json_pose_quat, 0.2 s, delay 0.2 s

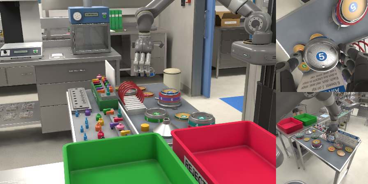R 645 -89 149, 1 0 -100, 37 93 0, 102, tips 0 -65 176, 30 54 178, 0 61 178, -30 54 178. Base. Camera 962 1497 539, -17 -94 -30, -98 18 -1
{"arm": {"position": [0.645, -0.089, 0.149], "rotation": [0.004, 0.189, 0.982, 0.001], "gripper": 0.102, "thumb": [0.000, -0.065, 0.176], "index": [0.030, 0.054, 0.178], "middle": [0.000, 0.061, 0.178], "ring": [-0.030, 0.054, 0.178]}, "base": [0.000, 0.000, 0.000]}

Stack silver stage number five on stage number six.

{"arm": {"position": [0.581, -0.015, 0.138], "rotation": [0.000, 0.295, 0.956, 0.001], "gripper": 0.087, "thumb": [0.000, -0.052, 0.176], "index": [0.030, 0.049, 0.178], "middle": [0.000, 0.049, 0.178], "ring": [-0.030, 0.046, 0.178]}}
